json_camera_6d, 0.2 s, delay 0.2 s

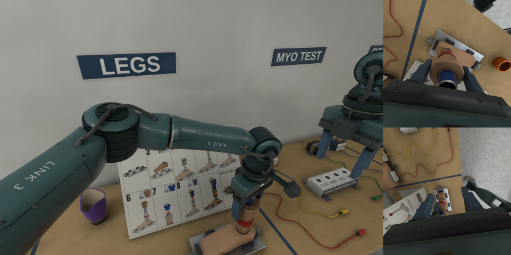R 334 80 410, 0 89 46, 37 42 -82, 64. L 149 219 489, -2 88 48, -82 26 -50, 70. Base. Camera 571, 0 -88 -47
{"right": {"position": [0.334, 0.080, 0.410], "rotation": [0.927, -0.172, 0.333, 0.375, 0.425, -0.824], "gripper": 0.064}, "left": {"position": [0.149, 0.219, 0.489], "rotation": [0.565, 0.406, -0.718, -0.825, 0.257, -0.504], "gripper": 0.070}, "base": [0.000, 0.000, 0.000]}

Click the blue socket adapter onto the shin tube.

{"right": {"position": [0.334, 0.080, 0.410], "rotation": [0.927, -0.172, 0.333, 0.375, 0.425, -0.824], "gripper": 0.064}, "left": {"position": [0.148, 0.209, 0.483], "rotation": [0.565, 0.406, -0.718, -0.825, 0.258, -0.503], "gripper": 0.080}, "base": [0.000, 0.000, 0.000]}
